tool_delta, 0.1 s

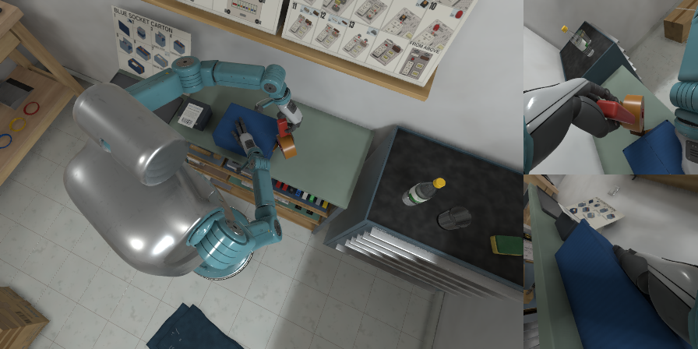R -89 1175 581, -14 90 42, -28 -44 85, 30, tips 55 104 74, 27 144 95, 4 154 101. L 78 934 532, -19 98 10, -89 -21 40, 8, tips 12 -35 123, 31 -61 126, 5 -56 123. Base. Camera 2072, -1 94 34, 100 1 0

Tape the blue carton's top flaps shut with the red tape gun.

R501494504504500499485t500499501i500497501m501493508 L500501499499500500492t510480492i489523489m500505497 B500500500
